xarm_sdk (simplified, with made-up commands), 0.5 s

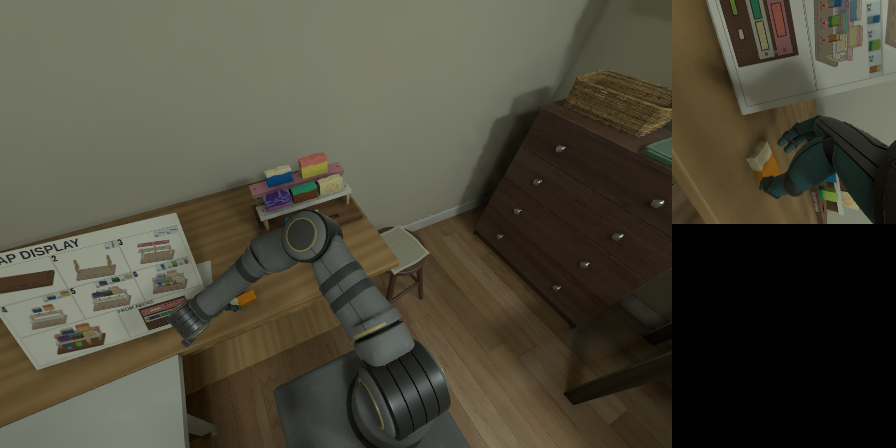R 461 234 16, 5 -47 -88, 99 12 0, 45, tips 13 11 105, 20 68 105, 5 68 105. Base. Camera 12 127 734, 61 -28 -74, -41 -91 0
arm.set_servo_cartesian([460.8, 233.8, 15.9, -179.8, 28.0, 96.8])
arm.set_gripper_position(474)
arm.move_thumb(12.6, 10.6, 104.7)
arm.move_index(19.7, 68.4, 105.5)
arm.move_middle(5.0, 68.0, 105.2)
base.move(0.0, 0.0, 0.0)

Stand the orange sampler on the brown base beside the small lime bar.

arm.set_servo_cartesian([461.6, 229.0, -5.9, -179.7, 27.9, 96.9])
arm.set_gripper_position(343)
arm.move_thumb(12.7, 19.6, 104.5)
arm.move_index(19.6, 61.8, 105.3)
arm.move_middle(5.0, 62.8, 105.0)
base.move(-0.1, 0.0, 0.0)
